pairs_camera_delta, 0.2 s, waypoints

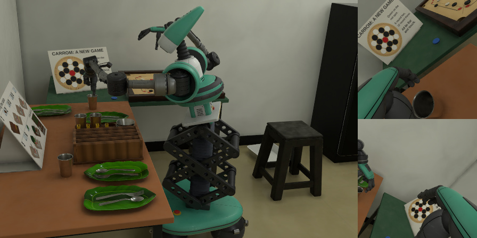R -186 -459 2437, -51 81 31, -86 -47 -20, 96, tips 15 -12 123, 21 106 124, 4 106 125, -13 107 122, -28 104 102. L -488 -163 2308, -4 93 36, 23 36 -91, 77, tips 15 -1 124, 24 -93 125, 7 -93 125, -10 -40 66, -21 -39 59. Base. Camera 816, 4 -93 -36

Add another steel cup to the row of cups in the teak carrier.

R: position x=+0 y=+0 z=-2 rotation rx=+0.0 ry=-0.1 rz=+0.0 thumb thumb_x=+0 thumb_y=+0 thumb_z=+0 index index_x=+0 index_y=+0 index_z=+0 | L: position x=-2 y=+0 z=+3 rotation rx=+0.3 ry=-0.3 rz=+0.4 grip=+1 thumb thumb_x=+0 thumb_y=+0 thumb_z=+0 index index_x=+0 index_y=+0 index_z=+0 middle middle_x=+0 middle_y=+0 middle_z=+0 ring ring_x=+0 ring_y=+0 ring_z=+0 little little_x=+0 little_y=+0 little_z=-1 | base forward=+0 left=+0 turn_left=+0.0
